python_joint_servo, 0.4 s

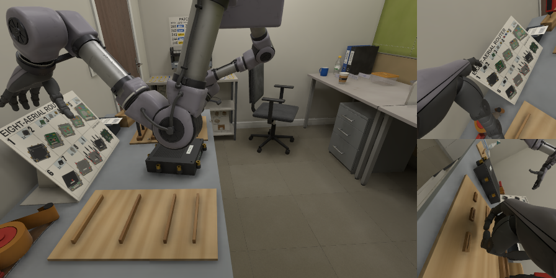R joints -27 38 97 97 -48 -126, 290 -333 898, 51 12 -85, 4 99 16, 0, tips 16 39 108, 21 53 109, 5 43 72, -11 40 64, -27 38 58. L joints 9 12 127 19 -98 -4, 470 280 1171, 0 0 -100, -96 26 0, 96, tips 15 37 107, 29 -132 104, 5 -133 105, -19 -133 101, -45 -125 82. Torso joints 678. Base. Camera -40 703 1366, 20 -86 -47, -98 -21 -3
right.servo_j([-0.480, 0.658, 1.690, 1.686, -0.846, -2.202])
right.gripper.move(0.000)
right.move_thumb(0.016, 0.039, 0.108)
right.move_index(0.021, 0.053, 0.109)
right.move_middle(0.005, 0.043, 0.072)
right.move_ring(-0.011, 0.040, 0.064)
right.move_little(-0.027, 0.038, 0.058)
left.servo_j([0.155, 0.201, 2.213, 0.339, -1.707, -0.070])
left.gripper.move(0.096)
left.move_thumb(0.015, 0.037, 0.107)
left.move_index(0.029, -0.132, 0.104)
left.move_middle(0.005, -0.133, 0.105)
left.move_ring(-0.019, -0.133, 0.101)
left.move_little(-0.045, -0.125, 0.082)
torso.move(0.678)
base.move(0.000, 0.000, 0.000)

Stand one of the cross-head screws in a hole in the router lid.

right.servo_j([-0.398, 0.790, 1.628, 1.477, -1.185, -1.729])
right.gripper.move(0.007)
right.move_thumb(0.016, 0.031, 0.108)
right.move_index(0.023, 0.062, 0.110)
right.move_middle(0.005, 0.044, 0.074)
right.move_ring(-0.012, 0.040, 0.066)
right.move_little(-0.027, 0.038, 0.059)
left.servo_j([0.155, 0.202, 2.213, 0.339, -1.707, -0.070])
left.move_thumb(0.015, 0.038, 0.107)
left.move_index(0.030, -0.132, 0.104)
left.move_middle(0.005, -0.134, 0.105)
